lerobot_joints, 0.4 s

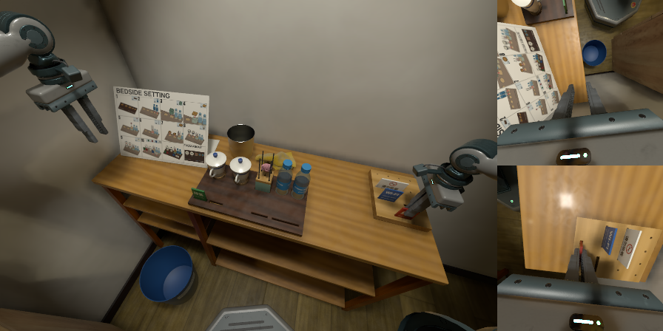R joints 91 88 -111 111 -97 71 -43, 423 -562 65, 0 0 -100, 93 -37 0, 5. L joints 93 56 -81 90 92 -102 103, 632 415 277, 0 0 -100, -93 36 0, 30. Torso joints 731. Base. Camera 133 -6 655, 67 -5 -74, -7 -100 0
{"right_j1.pos": 91.0, "right_j2.pos": 87.7, "right_j3.pos": -110.9, "right_j4.pos": 111.4, "right_j5.pos": -97.4, "right_j6.pos": 71.5, "right_j7.pos": -43.4, "right_grip.pos": 4, "left_j1.pos": 93.5, "left_j2.pos": 55.6, "left_j3.pos": -81.0, "left_j4.pos": 89.6, "left_j5.pos": 91.8, "left_j6.pos": -101.8, "left_j7.pos": 103.2, "left_grip.pos": 23, "t1.pos": 731.0, "forward.pos": 0.0, "left.pos": 0.0, "turn_left.pos": 0.0}

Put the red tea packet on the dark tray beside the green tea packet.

{"right_j1.pos": 95.3, "right_j2.pos": 89.6, "right_j3.pos": -104.9, "right_j4.pos": 114.3, "right_j5.pos": -93.9, "right_j6.pos": 81.2, "right_j7.pos": -43.3, "right_grip.pos": 5, "left_j1.pos": 93.5, "left_j2.pos": 55.6, "left_j3.pos": -81.0, "left_j4.pos": 89.7, "left_j5.pos": 91.8, "left_j6.pos": -101.8, "left_j7.pos": 103.2, "left_grip.pos": 23, "t1.pos": 731.1, "forward.pos": -0.1, "left.pos": 0.1, "turn_left.pos": 0.0}
